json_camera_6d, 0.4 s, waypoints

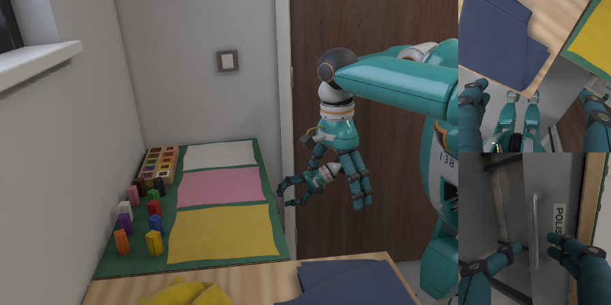R 194 156 1288, -84 51 19, -54 -75 -37, 36, tips 0 -27 146, 12 26 147, -12 26 147. L 213 66 742, 10 91 41, -45 -33 83, 126, tips 0 75 145, 12 -74 147, -12 -74 147. Base. Camera 1415, -10 -91 -41
{"right": {"position": [0.194, 0.156, 1.288], "rotation": [0.047, 0.413, -0.909, -0.541, -0.755, -0.371], "gripper": 0.036, "thumb": [0.000, -0.027, 0.146], "index": [0.012, 0.026, 0.147], "middle": [-0.012, 0.026, 0.147]}, "left": {"position": [0.213, 0.066, 0.742], "rotation": [-0.886, 0.265, -0.380, -0.453, -0.326, 0.830], "gripper": 0.126, "thumb": [0.000, 0.075, 0.145], "index": [0.012, -0.074, 0.147], "middle": [-0.012, -0.074, 0.147]}, "base": [0.000, 0.000, 0.000]}

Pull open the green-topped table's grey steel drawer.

{"right": {"position": [0.172, 0.169, 1.295], "rotation": [0.047, 0.413, -0.909, -0.543, -0.753, -0.371], "gripper": 0.022, "thumb": [0.000, -0.023, 0.145], "index": [0.012, 0.022, 0.147], "middle": [-0.012, 0.022, 0.147]}, "left": {"position": [0.213, 0.066, 0.742], "rotation": [-0.886, 0.265, -0.380, -0.453, -0.327, 0.830], "gripper": 0.126, "thumb": [0.000, 0.075, 0.145], "index": [0.012, -0.074, 0.147], "middle": [-0.012, -0.074, 0.147]}, "base": [0.000, 0.000, 0.000]}
